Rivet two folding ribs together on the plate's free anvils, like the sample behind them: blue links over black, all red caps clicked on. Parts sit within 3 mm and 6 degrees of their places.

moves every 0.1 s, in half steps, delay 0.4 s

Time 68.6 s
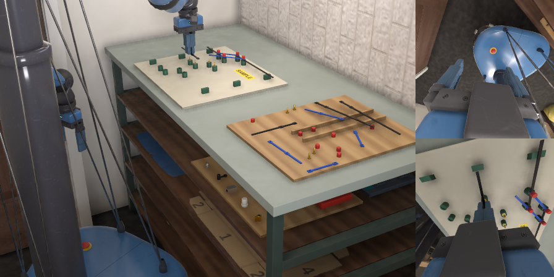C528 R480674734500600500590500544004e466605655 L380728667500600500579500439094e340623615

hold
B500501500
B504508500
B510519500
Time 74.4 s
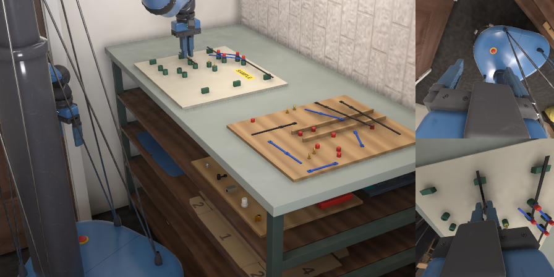C528 R477678741500600500590500544013e462607663 L375728677500600500579500439094e336623625

R567498432
R580500419498498499500
R589500412496498499500
R592500409
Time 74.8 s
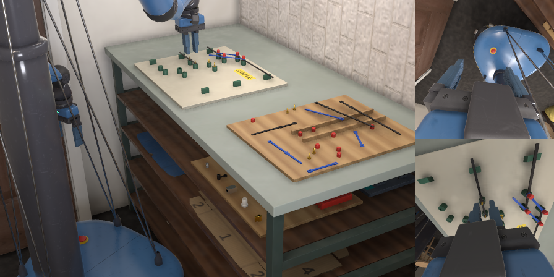C528 R483674735500600500590500544022e465614655 L375728677500600500579500439094e336623625

R591500411
R592502409496498499500
R592500409
R590500410497498497500
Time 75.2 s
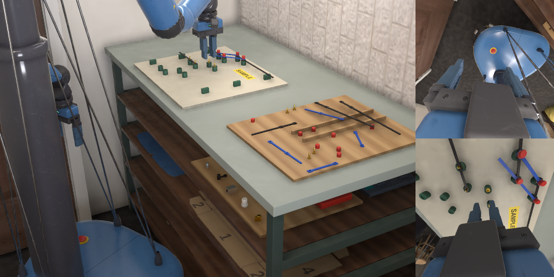C528 R501673717501600498589500545022e471622642 L375728677500600500579500439094e336623625

R591500411
R592500409496500499500
R591498411496500499500
R591500411
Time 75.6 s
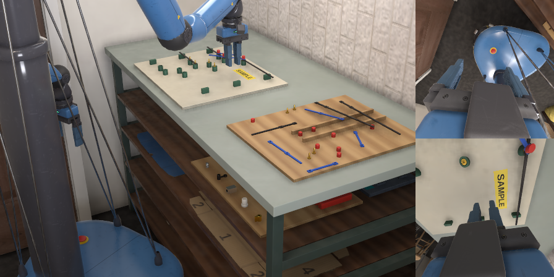C528 R522674696501600497589500546022e476626632 L375728677500600500579500439094e336623625

R592500409497498497500
R592498409
R591498411
R586500415496500499500
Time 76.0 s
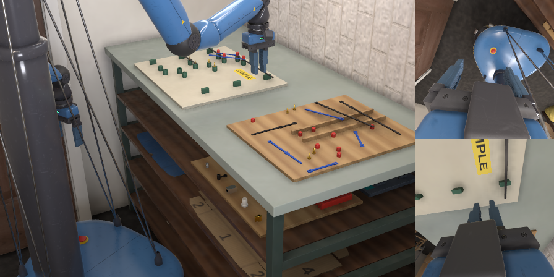C528 R542674676502600495588500547022e483626625 L375728677500600500579500439094e336623625

R579500421
R569506433499498497500
R557512443499498497500
R543514455
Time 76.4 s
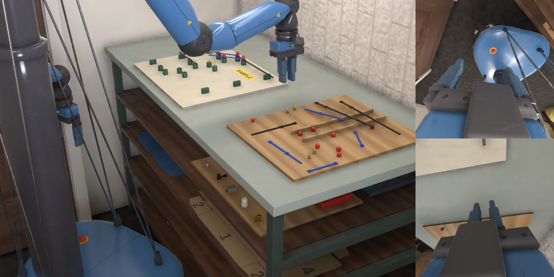C528 R562674656503600494588500547022e493623620 L375728677500600500579500439094e336623625

R532514469
R519512481
R510508491
R505504497
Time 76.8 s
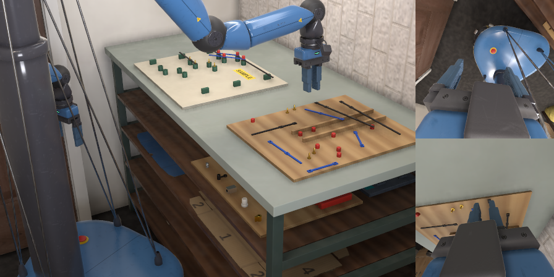C528 R576676642504600493588500548022e501619616 L375728677500600500579500439094e336623625

hold
hold
hold
R498508499500500500496
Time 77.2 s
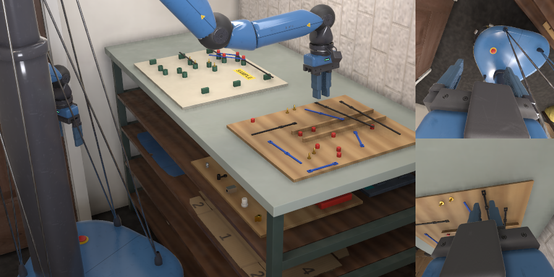C528 R580678638504600493588500548022e503618616 L375728677500600500579500439094e336623625

R501516498
R501520498
R500522500
R500518500
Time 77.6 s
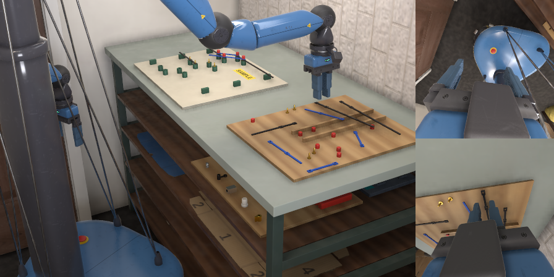C528 R580679638504600493588500548022e503618616 L375728677500600500579500439094e336623625

R500512500
R500506500
R500504500
hold
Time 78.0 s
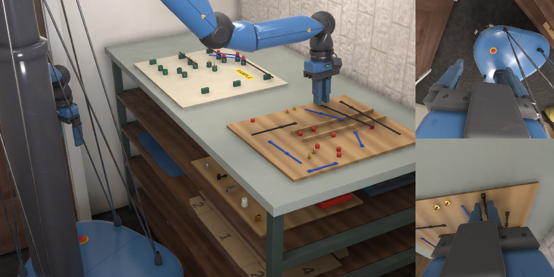C528 R580683638504600493588500548018e503617616 L375728677500600500579500439094e336623625

hold
R500498500500500500482
hold
hold
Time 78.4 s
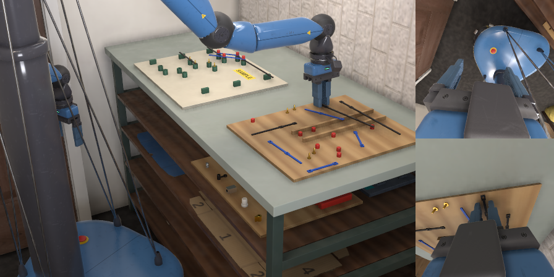C528 R580684638504600493588500548018e503617616 L375728677500600500579500439094e336623625

hold
hold
hold
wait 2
R500488500
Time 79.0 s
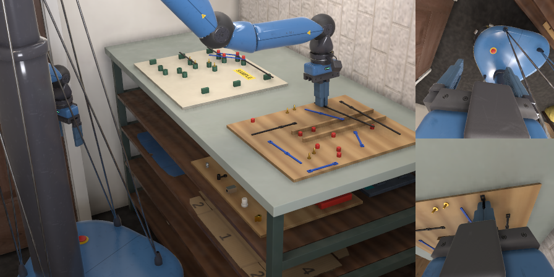C528 R580684638504600493588500548004e503617616 L375728677500600500579500439094e336623625

R497476501
R494468506502500501500
R487464513505500504500
R476466526507500504500
R463476540507502504500
R447488556505502504500
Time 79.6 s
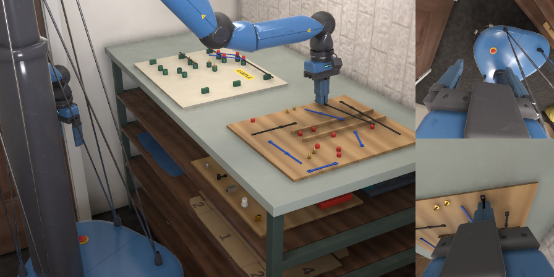C528 R580681638504600493588500548004e502618616 L375728677500600500579500439094e336623625

R432496570505500504500
R421498583
R412500591502502501500
R409500594
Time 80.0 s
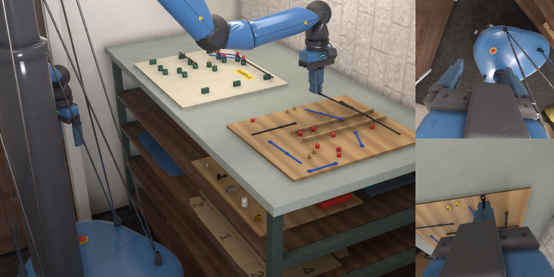C528 R574675645501600498588500547004e498621617 L375728676500600500579500439094e336623625

R410500592
R412500593
R412500593501502503500
R411500594
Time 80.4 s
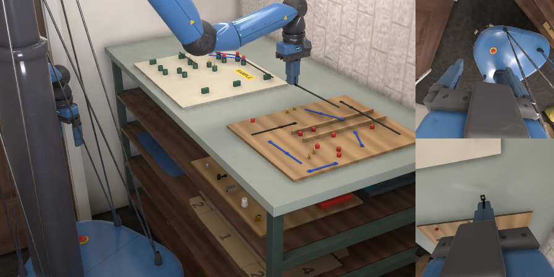C528 R556675664501600499588500547004e487625622 L375728677500600500579500439094e336623625

R409500594
R410500592
R412500591500502500500
R417498588
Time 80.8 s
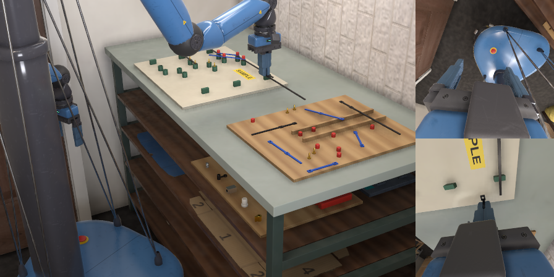C528 R536674685500600500589500546004e480625629 L375728677500600500579500439094e336623625

R422498581
R434498571502500501500
R444500559
R457500545
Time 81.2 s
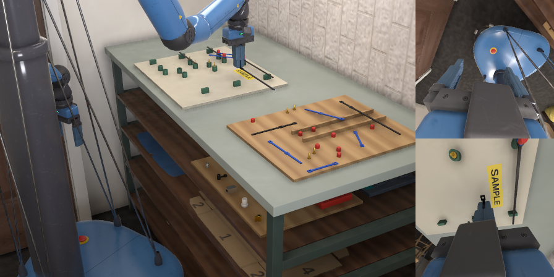C528 R516675705500600499589500545004e474623639 L375728677500600500579500439094e336623625

R468498533
R480498521
R490498509
R497500501500502500500
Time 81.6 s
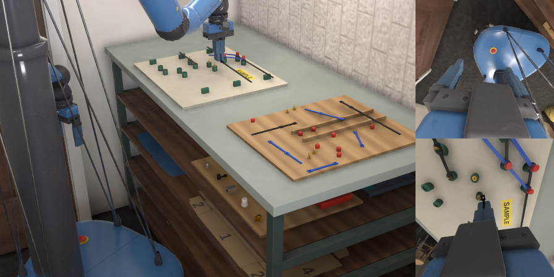C528 R502675720500600500589500545004e471619647 L375728677500600500579500439094e336623625

R500500500
hold
hold
R500506500
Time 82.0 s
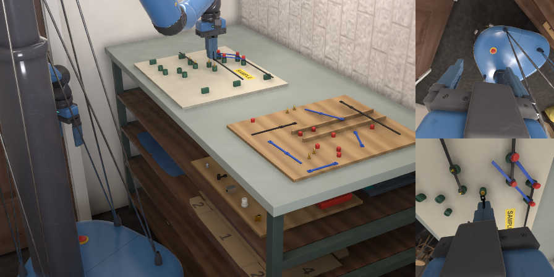C528 R499674724500600500589500545004e470618649 L375728677500600500579500439094e336623625

R500512500
R500510500
R500508500
R500510500
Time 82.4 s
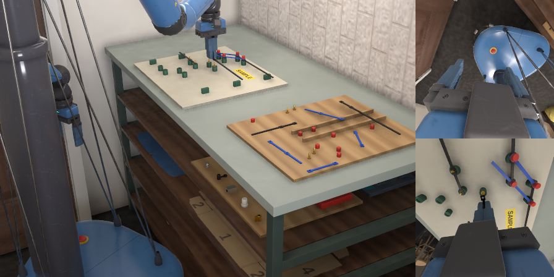C528 R499675724500600500590500544004e470618649 L375728677500600500579500439094e336623625

R500512500
R500510500
R500510500
R498510499
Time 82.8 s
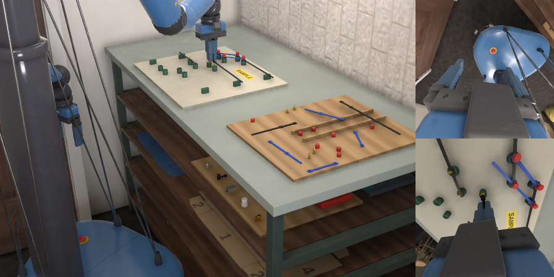C528 R499678724500600500590500544004e470617649 L375728677500600500579500439094e336623625

R500506500
R500504500
hold
hold
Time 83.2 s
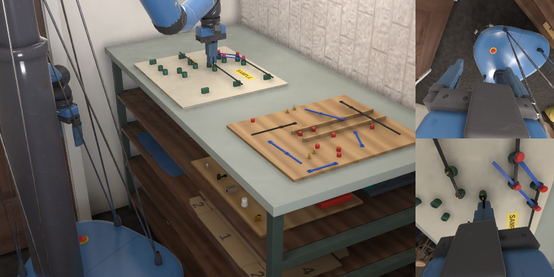C528 R498680724501600499590500544004e470617650 L375728677500600500579500439094e336623625

hold
R500500500502500501510
R500500500502500501509
hold
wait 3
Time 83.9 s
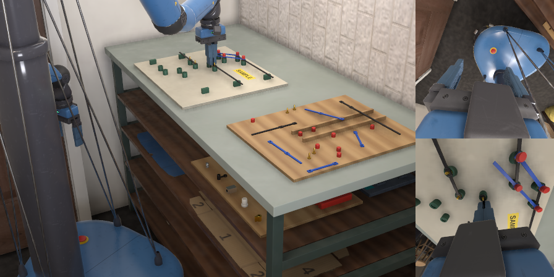C528 R498680724501600499590500544004e470617649 L375728677500600500579500439094e336623625

hold
hold
R500492500502500501509
R500484500
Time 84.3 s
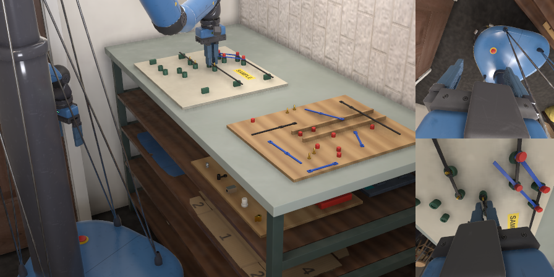C528 R499680724500600500590500544013e470617649 L375728677500600500579500439094e336623625

R502476494500502500500
R505474485
R513478468500508500500
R519484449499514502500
R526492429499518502500
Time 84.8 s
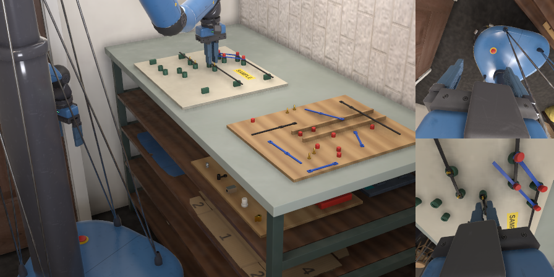C528 R499678724500600501590500544013e470618648 L375728677500600500579500439094e336623625

R535496410500522500500
R542500396498526499500
R545500384498530499500
R547500381500532500500
